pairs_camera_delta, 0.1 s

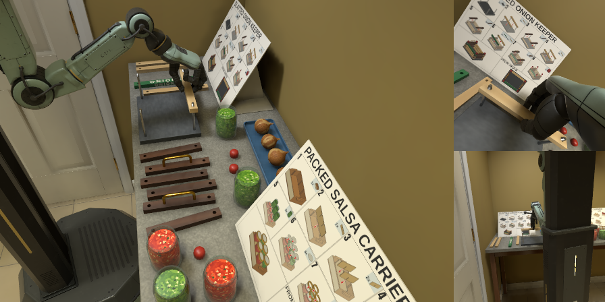R -131 -217 1098, -2 74 67, 97 -14 18, 20, tips 19 36 148, 30 75 150, 8 76 150, -14 52 68. Base. Camera 711, 2 -73 -68

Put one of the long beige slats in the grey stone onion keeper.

position x=+0 y=+15 z=+14 rotation rx=+0.0 ry=+0.1 rz=+0.0 grip=-15 thumb thumb_x=+3 thumb_y=+24 thumb_z=-8 index index_x=-2 index_y=-11 index_z=-4 middle middle_x=-1 middle_y=-11 middle_z=-5 ring ring_x=+0 ring_y=-1 ring_z=+0
